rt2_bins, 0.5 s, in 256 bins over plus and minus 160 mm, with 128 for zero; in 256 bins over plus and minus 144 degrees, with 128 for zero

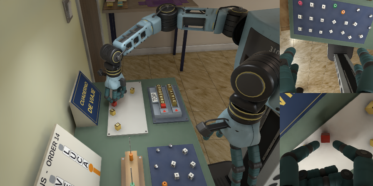R 571 -233 919, -1 1 -100, -72 -69 0, 23, tips 19 -20 131, 19 20 131, -19 -19 81, -19 12 105. L 361 241 1091, 0 0 -100, 0 -100 0, 112, tips 19 66 131, 19 -66 131, -19 -66 131, -19 66 131. Base. Camera 607 480 1504, -15 -77 -62, -98 21 -3

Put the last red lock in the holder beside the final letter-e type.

0 129 128 123 128 128 128 202 128 128 128 128 128 128 128 128 128 128 128 128 128 128 128 128 128 128 0 128 128 128 128 128 128 128 128 128 128 128 128 128 128 128
